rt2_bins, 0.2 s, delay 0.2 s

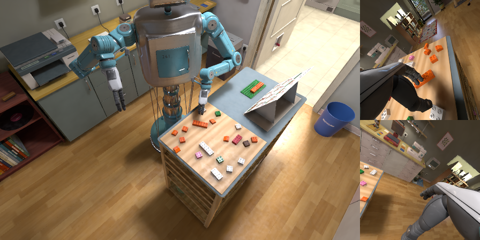R 476 -318 442, 0 0 -100, 100 0 0, 96, tips 15 -12 123, 21 106 124, 4 106 125. L 341 118 80, 0 0 -100, -93 38 0, 51, tips 15 -14 125, 23 -80 126, 7 -80 125. Base. Camera 1140 -232 1099, -59 15 -80, 26 96 -1

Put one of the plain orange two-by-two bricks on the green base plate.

0 128 128 128 128 128 128 0 128 128 128 128 128 128 128 128 128 150 96 127 127 127 111 119 128 128 128 128 128 128 128 128 128 128 128 128
